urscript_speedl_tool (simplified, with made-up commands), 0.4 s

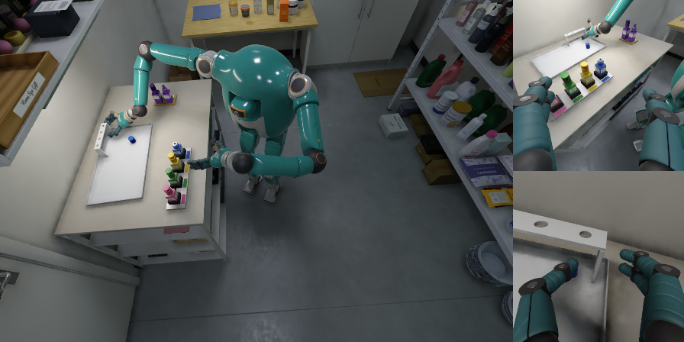R -885 985 911, -91 39 -16, -26 -23 94, 59, tips 0 -38 145, 12 38 146, -12 38 147. L -245 777 563, -71 47 53, 63 8 77, 126, tips 0 75 145, 12 -74 147, -12 -74 147. Base. Camera 1874, -4 85 52, 100 5 0

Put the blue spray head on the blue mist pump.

right: speedl(in_tool([-0.003, -0.003, -0.009, 0.00, 0.00, 0.00]), a=5)
right: rq_move(130)
right: set_thumb([0.000, -0.003, 0.001])
right: set_index([0.000, 0.000, 0.000])
right: set_middle([0.000, 0.000, 0.000])
left: speedl(in_tool([0.000, 0.000, 0.000, 0.00, 0.00, 0.00]), a=5)
left: rq_move(0)
left: set_thumb([0.000, 0.000, 0.000])
left: set_index([0.000, 0.000, 0.000])
left: set_middle([0.000, 0.000, 0.000])
set_base([0.000, 0.000, 0.000])
